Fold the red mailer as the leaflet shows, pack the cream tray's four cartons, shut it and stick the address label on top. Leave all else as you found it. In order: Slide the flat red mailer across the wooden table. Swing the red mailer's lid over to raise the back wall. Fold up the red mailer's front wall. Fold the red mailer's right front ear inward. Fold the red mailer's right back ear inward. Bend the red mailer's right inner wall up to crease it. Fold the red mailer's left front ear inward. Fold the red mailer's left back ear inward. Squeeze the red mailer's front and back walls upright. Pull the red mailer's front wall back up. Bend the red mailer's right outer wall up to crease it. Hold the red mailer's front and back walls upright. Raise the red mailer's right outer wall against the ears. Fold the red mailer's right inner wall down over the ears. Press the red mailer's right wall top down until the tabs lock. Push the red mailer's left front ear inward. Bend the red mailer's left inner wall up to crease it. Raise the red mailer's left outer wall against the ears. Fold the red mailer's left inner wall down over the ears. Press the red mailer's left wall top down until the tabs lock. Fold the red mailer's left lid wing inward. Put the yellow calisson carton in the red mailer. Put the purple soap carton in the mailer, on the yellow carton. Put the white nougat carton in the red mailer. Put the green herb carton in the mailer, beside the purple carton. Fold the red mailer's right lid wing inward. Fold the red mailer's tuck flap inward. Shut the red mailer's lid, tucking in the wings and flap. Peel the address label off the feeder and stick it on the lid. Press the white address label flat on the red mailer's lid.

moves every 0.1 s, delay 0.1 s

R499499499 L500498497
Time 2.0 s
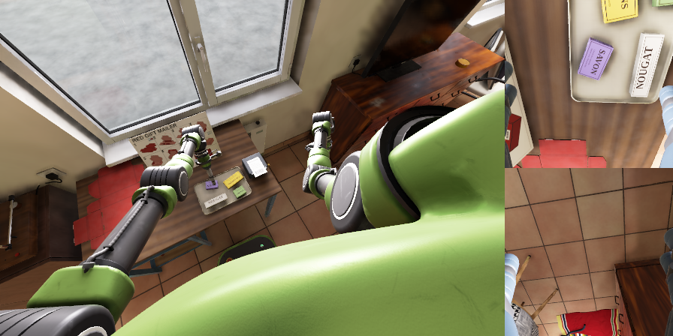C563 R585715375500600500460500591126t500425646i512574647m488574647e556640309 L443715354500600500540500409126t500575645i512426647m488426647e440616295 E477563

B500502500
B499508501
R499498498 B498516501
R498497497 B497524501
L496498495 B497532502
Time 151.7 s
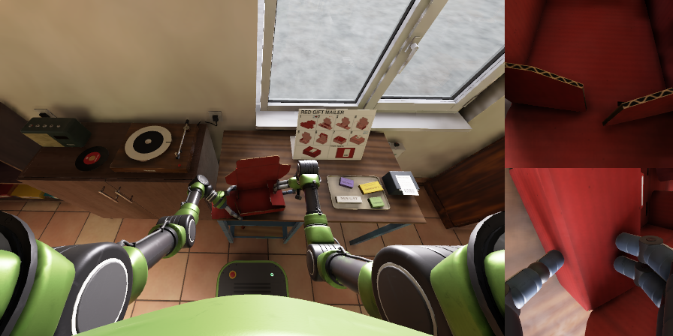C557 R534712349438578500422438499045t500469645i512532646m488530646e555651262 L482728342582555516514506401126t500592635i512415638m488417642e441644282 E500558

Lt500499501
Rt500500501
Ri500501500m500501500
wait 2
R498502498501498497500t500500499 Li500503501
R497504498501497493500
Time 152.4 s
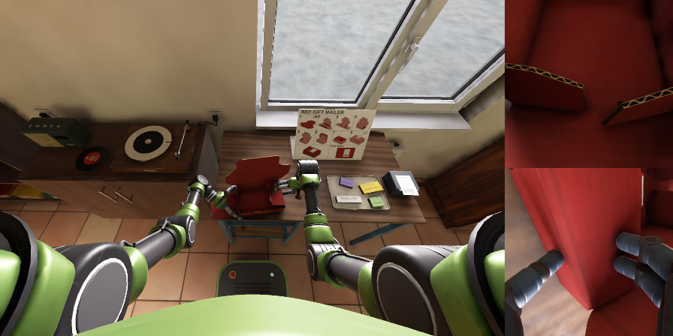C557 R534712349438579500421438499046t500468646i512533646m488530646e555651262 L482728342582555516514506401126t500592635i512415638m488417642e441644282 E500558

R496506497501495490500
R496507497500495488500
R496507497500494487500
R496507497501495486500
R496508497501495485500
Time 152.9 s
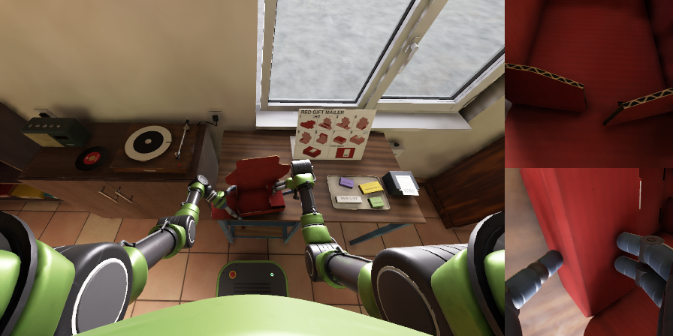C557 R533715348449586497414449493047t500468645i512533647m488531646e553651263 L482728342582555516514506401126t500592635i512416638m488417642e441644282 E500558

R496508498501496486500 Li500501502
R497508498501496487500 L501499499501500500500
R497508498501497488500 Lt500498501
R497508498501497488500 Li500502501
R497508498501498489500
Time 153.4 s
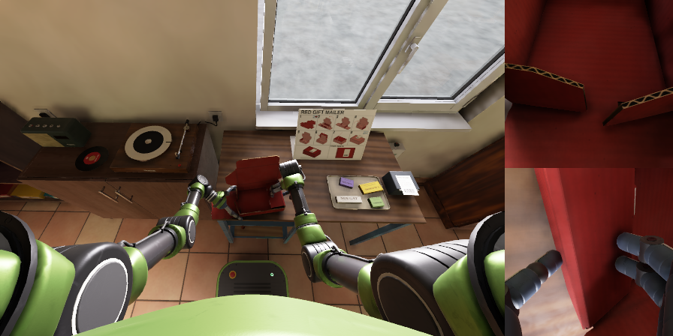C557 R533718348465594496407465488048t500467645i512533647m488531646e551651263 L482728342582555516515507401126t500592635i512415639m488417642e441645281 E500558

R498506498501498491500 Li500503501
hold
hold
hold
R500501499 Lt500499500
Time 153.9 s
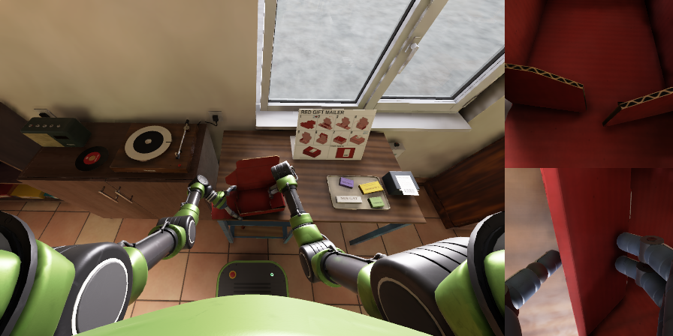C557 R532719347474597496404474486048t500467645i512533647m488531646e550651263 L482728342582554516515507401126t500592635i512416639m488417642e441645281 E500558

hold
Rt500503500i500499500m500498500
R502502500500501498500t500507500i500496500m500495500 Lt500499501i500503501
R504503500500501497500
R505504500501501495500t500506499
R505504500501500494500i500497499m500495499
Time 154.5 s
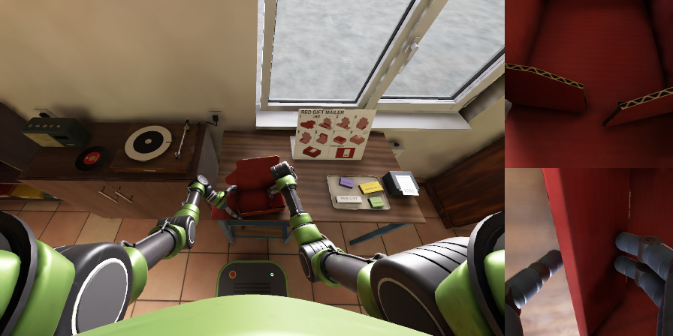C557 R533720348476597497404476486043t500470645i512531647m488531646e550650264 L482728342582554516515507401126t500592635i512416639m488417642e441645281 E500558

R504504500501500493500t500504499i500495499m500493499
R504504500501500494500
R504503500501500494500t500503500 Li500501501
R504503500501500494500t500503500m500495499
R504503499501500493500t500503500m500495499
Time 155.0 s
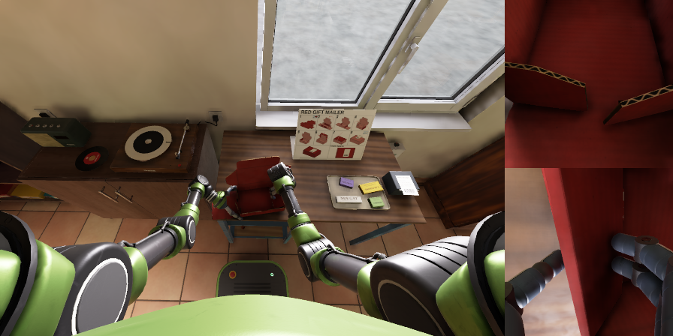C557 R535721348484599498402484486037t500473644i512528646m488528646e549650264 L483728342582555516514507401126t500591635i512417639m488417642e441645281 E500558

R504503499501500493500t500503500i500497500m500494499
R504503499501500493500
R504502500501500494500t500503500i500497500 Li500500499
R503502500501500494500m500495500 Lt500501500
R501502499501500494500t500503500i500498500m500495500 Li500499499
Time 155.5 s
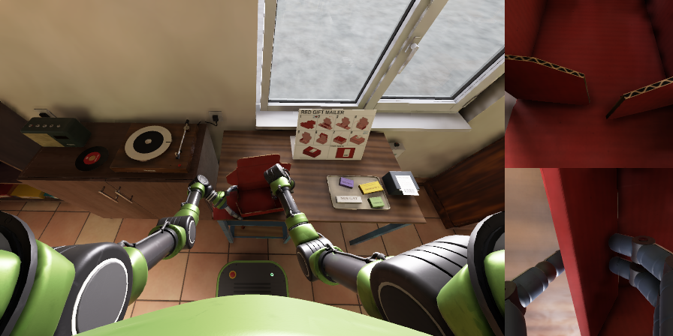C557 R536722348493600499401493486031t500476645i512525646m488525646e548650265 L483728342582555516514507401126t500591635i512417639m488417642e441645281 E500558

R500502499501500494500i500497500m500494500
R500502499501500495500t500503499i500497500 L499499499t500499500i500498500m500494495
R500501499t500505499i500496500m500494499 L495498497499499501500i500496499
Rt500506499i500496500 L488496495497498502500t500498501i500496499
Rt500507498i500496499m500494498 L482493493497497503500i500497499m500497498
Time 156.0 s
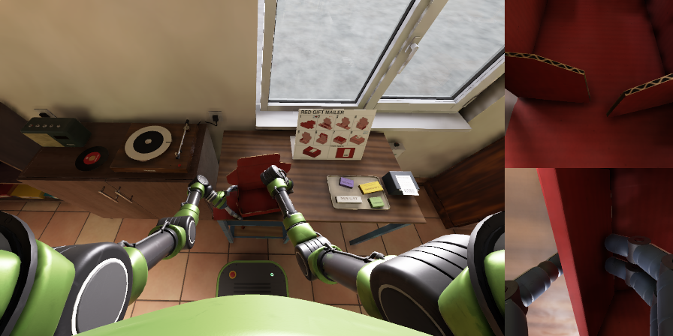C557 R536723348500600500401500486026t500478644i512522646m488521646e548650265 L482728341582555516515507401126t500591635i512414638m488413638e441645280 E500558

Rt500508498i500495499m500493499 L477490493498497503500
Rt500508497i500495498m500492498 L474489493501497503500i500499500
Rt500508498i500494498m500492498 L473488494503498503500
Rt500508498i500494498m500491497 L479490495
Rt500508498i500494499m500491497 L487493496503500502500
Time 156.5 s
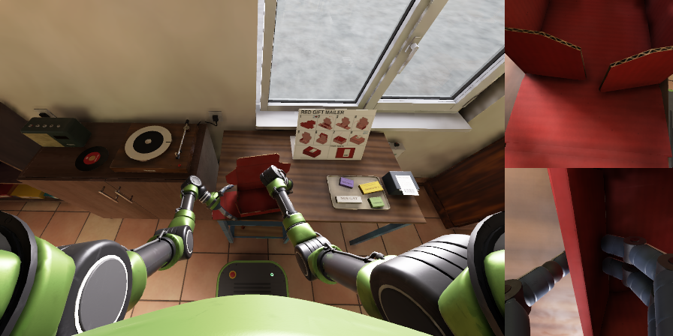C557 R536723348500600500401500486015t500484643i512517645m488517645e548650265 L472724339579559519518507402126t500590636i512411637m488411637e439648271 E500558

Rt500508498i500494499m500490497 L495497498
Rt500508497i500493498m500490497
Rt500509497i500492498m500489497 L500500499500500500500
Rt500510496i500492497m500488496
Rt500511496i500491497m500488496
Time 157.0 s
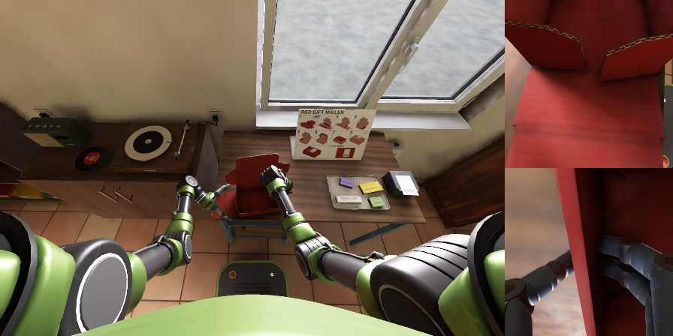C557 R536723348500600500401500486012t500486643i512515645m488515645e547650265 L470724339578559520518509402126t500590636i512411637m488411637e439649270 E500558

Rt500512495m500488495
Rt500513495i500491497m500488495
Rt500513495i500491497m500487495
R501499499t500512495i500490497m500487495
Rt500512495i500490496m500486495
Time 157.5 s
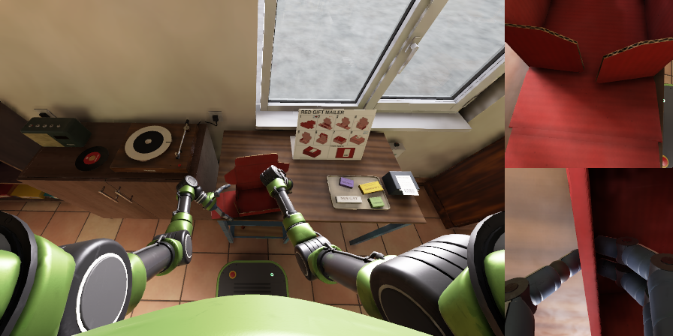C557 R536723348500600500401500486004t500490642i512512644m488511645e547650265 L470724339578559520518509402126t500590636i512411637m488411637e439649270 E500558

Rt500513495i500489496
Rt500514494i500488496m500485494
Rt500515493i500488495m500484493
Rt500516492i500486494m500483492
hold
Rt500518491i500485493m500482491 Lm500501501
Lt500497502i500503502m500504503
Lt500491506i500508506m500509506
Lt500487508i500513508m500513508
Lt500488508i500513508m500512508
Li500509505m500508505
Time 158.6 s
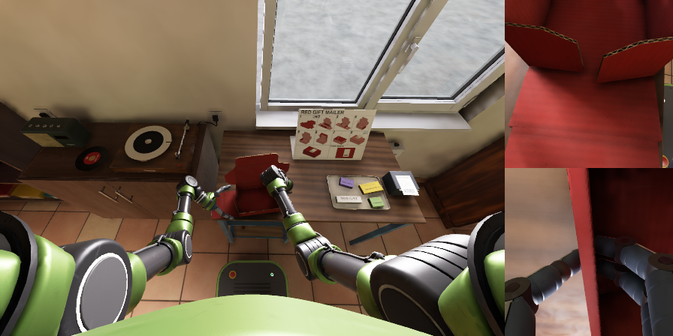C557 R536723348500600500401500486003t500490643i512511645m488511645e548650265 L470724339578559520518509402126t500581642i512419643m488420643e439649270 E500558

Rt500519491i500484493m500481491 Lt500496502
hold
hold
L502494494502499504500t500493500i500507500m500507500
L504489488505498508500t500488500i500512500m500513500
L507481478509496514500t500488500i500512500
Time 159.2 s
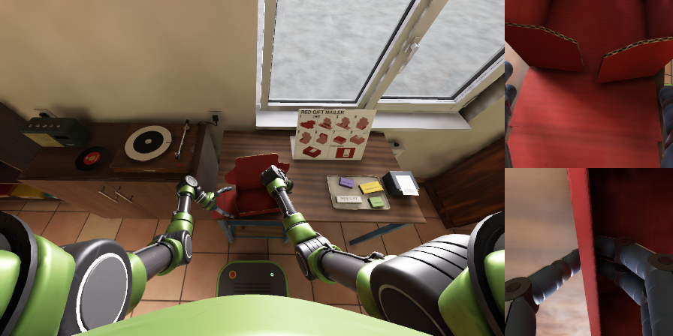C557 R536723348500600500401500486003t500490643i512511645m488511645e548650265 L470723338577560520518510402125t500572646i512430647m488429647e440650266 E500558

L510473470513495519500t500492500m500507500
L518464461517495525500t500493501i500505501m500505501
L527458454520496529500t500498500i500502500m500503500
L538456451522500531500t500494501i500505501m500505501
L545458451524503530500t500484501i500512501m500512501
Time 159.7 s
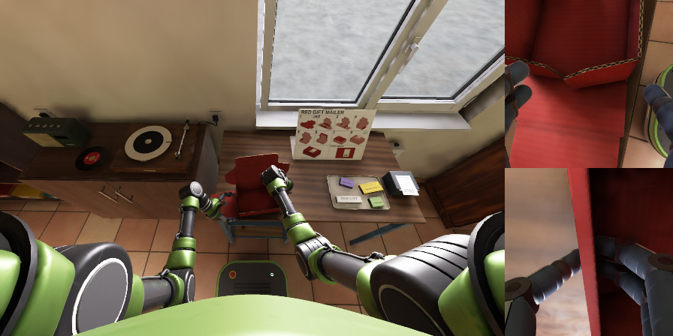C557 R536723348500600500401500486003t500490643i512511645m488511645e547650266 L476713326555575537517533407102t500560646i512441647m488441647e444652233 E500558

L550464454525509526500t500499500i500501500m500501500
L553471456525514523500t500492500i500506500m500507500
L556479457527520520500t500509499i500495499m500495499
L559485458529525518500t500506499i500496499
L560490461531530515500
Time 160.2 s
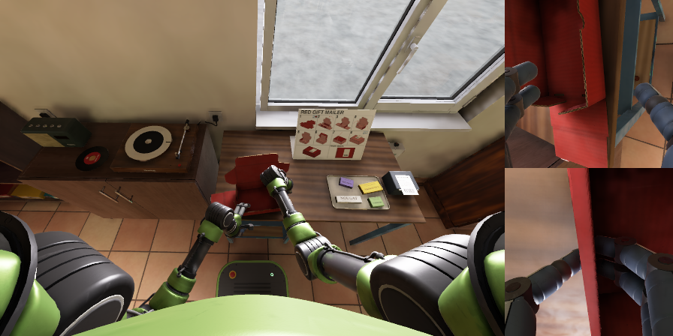C557 R536723348500600500401500486003t500490643i512511645m488511645e547650266 L495701309534575556487563423091t500554647i512446648m488446647e427648222 E500558

L560493465532533513500
L558496472532535511500
L556497480532536510500
L554498492531536509500
L552499505531536509500
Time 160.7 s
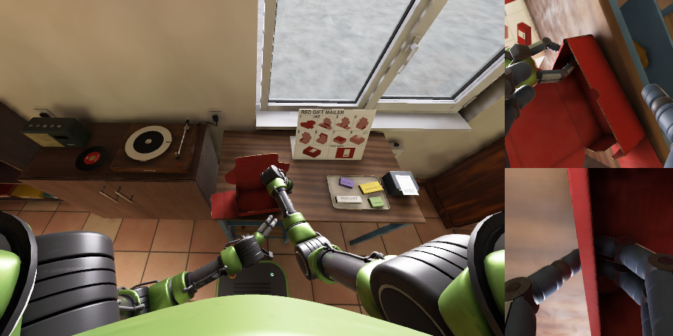C557 R536723348500600500401500486003t500490643i512511645m488511645e547650266 L520698299552554566447581476099t500559646i512442647m488443647e421649234 E500558

L546501524531535509500
L539504541531532509500
Rt500518491i500484492m500480490 L530505553529528508500
L523505558527524507500
L515504553522519506500
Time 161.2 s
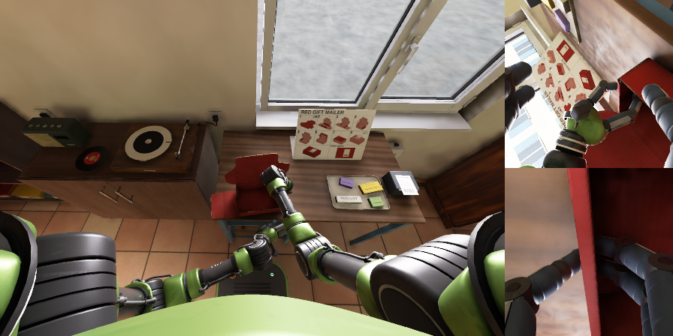C557 R536723348500600500401500486003t500490643i512511645m488511645e547650266 L535699311572537558439574528099t500559646i512442647m488443647e430651236 E500558

L510503543517514505500
L505502529511509503500
hold
hold
hold
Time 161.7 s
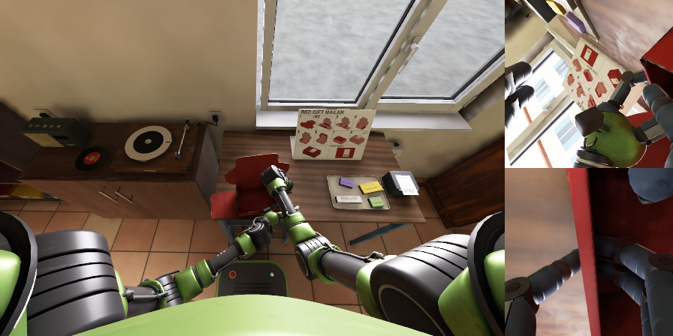C557 R536723348500600500401500486003t500490643i512511645m488511645e547650266 L539700324580531552442564551099t500559646i512442647m488443647e436652237 E500558

L500499500
hold
Rt500517492i500485493m500481491
Rt500512495i500488495m500485493 L506500500
Rt500509496i500490496m500487494 L513500502
Rt500508498i500492497m500488495 L516502502
Rt500506498i500493497m500489495 L515505502
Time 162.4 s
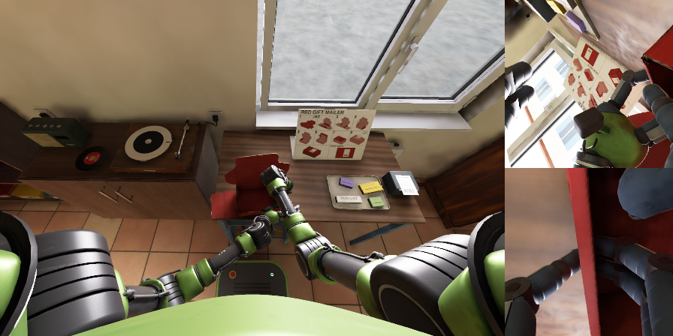C557 R536723348500600500401500486004t500490643i512511645m488511645e547650266 L541700325580531552442564551099t500559646i512442647m488443647e439652239 E500558

Ri500494498m500490496 L509508501
Rt500506498i500495498m500491496 L504509501
Rt500505498 L499509500
L497510499
Rt500506498 L496512499t500503499
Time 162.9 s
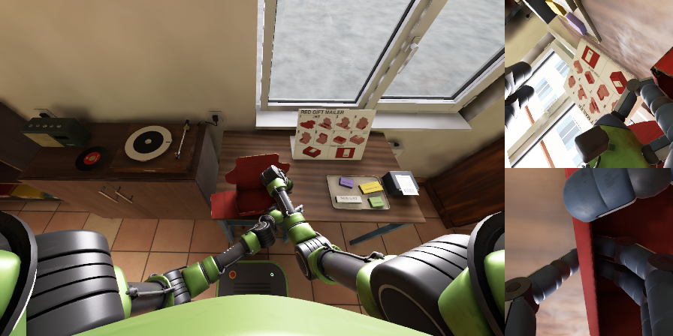C557 R536723348500600501401500486005t500488644i512511645m488511645e547650266 L544702326580530552442563552096t500555646i512442647m488443647e441653241 E500558

L496513499t500505499
L495515498t500507499
L495517498t500510499
Rm500492497 Lt500512498
Ri500496499 L496515497t500515498
